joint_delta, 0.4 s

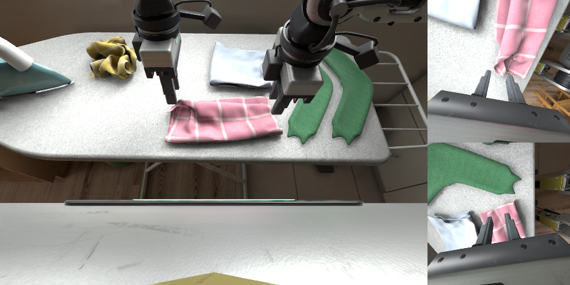R joints 89 42 -96 125 -94 85 -6, 338 -124 942, 0 0 -100, -100 0 0, 26. L joints 100 28 -110 105 106 -76 -18, 369 85 934, -19 0 -98, -98 0 19, 34. Torso joints 426. Base. Head 0 66. Camera 100 0 1276, 41 0 -91, 0 -100 0

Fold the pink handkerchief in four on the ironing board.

R501500501500502501500500 L559525480647408547635503 T499 B500500500
